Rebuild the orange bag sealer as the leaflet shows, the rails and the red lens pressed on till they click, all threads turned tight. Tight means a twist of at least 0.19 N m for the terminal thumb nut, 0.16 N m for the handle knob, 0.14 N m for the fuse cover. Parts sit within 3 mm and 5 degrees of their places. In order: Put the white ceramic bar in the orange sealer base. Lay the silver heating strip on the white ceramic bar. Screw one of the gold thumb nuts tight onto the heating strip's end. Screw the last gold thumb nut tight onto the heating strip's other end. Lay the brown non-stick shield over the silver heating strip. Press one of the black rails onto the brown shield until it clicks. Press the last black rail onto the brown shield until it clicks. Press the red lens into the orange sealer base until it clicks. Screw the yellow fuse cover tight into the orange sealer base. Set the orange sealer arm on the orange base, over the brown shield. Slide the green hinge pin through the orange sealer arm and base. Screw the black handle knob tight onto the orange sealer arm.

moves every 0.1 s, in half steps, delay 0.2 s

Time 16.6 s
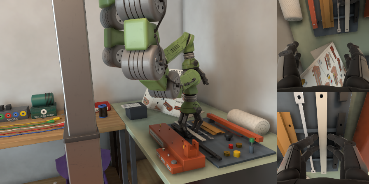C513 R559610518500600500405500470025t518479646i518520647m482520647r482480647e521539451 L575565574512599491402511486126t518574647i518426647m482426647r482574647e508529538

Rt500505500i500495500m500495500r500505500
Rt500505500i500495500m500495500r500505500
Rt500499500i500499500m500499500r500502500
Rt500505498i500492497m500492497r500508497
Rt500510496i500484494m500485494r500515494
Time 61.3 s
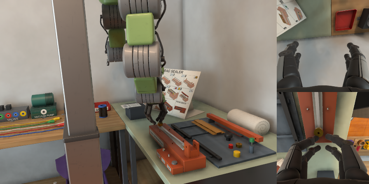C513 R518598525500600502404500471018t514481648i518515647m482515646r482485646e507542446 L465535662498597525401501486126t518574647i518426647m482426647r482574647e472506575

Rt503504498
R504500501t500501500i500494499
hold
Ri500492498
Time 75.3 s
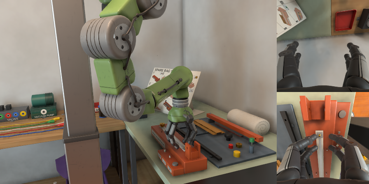C513 R536599461500600500403500474031t519477647i518524647m482524647r482477647e487539402 L465535661498597526401501486126t518574647i518426647m482426647r482574647e473506575

R485488579t500505499i500493498m500492498r500507498
R481496591t500502500i500498500m500498500r500502500
R480498595t500501500i500497500m500497499r500503500
R480496595502502501500t500499501i500501501m500502501r500499501
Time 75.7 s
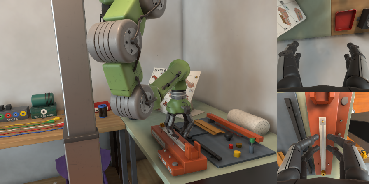C513 R536593470500600499403500474020t519482646i518518646m482517647r482483646e495541408 L465535661498597526401501486126t518574647i518426647m482426647r482574647e473506575

R480496595
R480498595
R482498595m500501500
R482496595
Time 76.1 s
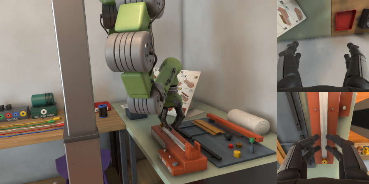C513 R531593494500600499403500475016t519484647i518516646m482515647r482485646e504543423 L465535661498597526401501486126t518574647i518426647m482426647r482574647e473506575

R482496593
R482498589
R485508573
R490518552
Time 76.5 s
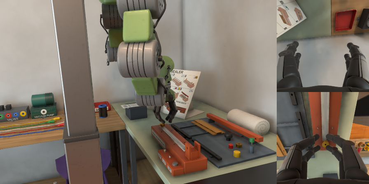C513 R527593515500600499403500475016t519484647i518516647m482516647r482485647e509542442 L465535661498597526401501486126t518574647i518426647m482426647r482574647e473506575

R493526525
R494530504
R480520491
R469506481
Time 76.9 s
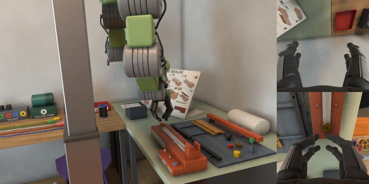C513 R525596528500600499403500475016t519484647i518516647m482516647r482485647e510540453 L465535662498597526401501486126t518574647i518426647m482426647r482574647e473506575

R480500453
R505498432
R525502447
R532502486t501509497
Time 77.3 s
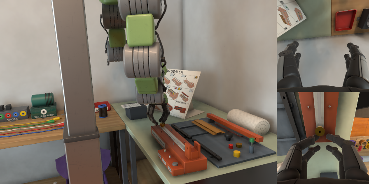C513 R521598524500600501403500475020t518481648i518516647m482516647r482485647e508543447 L465535661498597526401501486126t518574647i518426647m482426647r482574647e473506575

R518498538
R493500568t500501500
R475496553i500494499
R465500509t500499500i500489497
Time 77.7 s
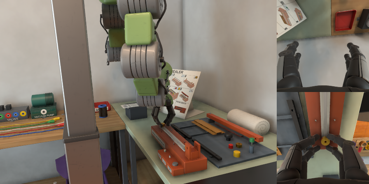C513 R525599520499600499403499475021t518485646i518522648m482516647r482485647e509543446 L465534661498597526401501486126t518574647i518426647m482426647r482574647e473506575

R482500455i500496499
R505498425i500499500
R526500443
R533502478t501508498
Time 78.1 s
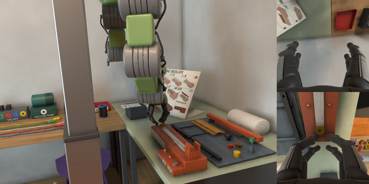C513 R521599524500600500403500475017t518482647i518515646m482516647r482485647e508543447 L465536662498597525401501486126t518574647i518426647m482426647r482574647e473506575

R525498502
Rt500501500
hold
hold
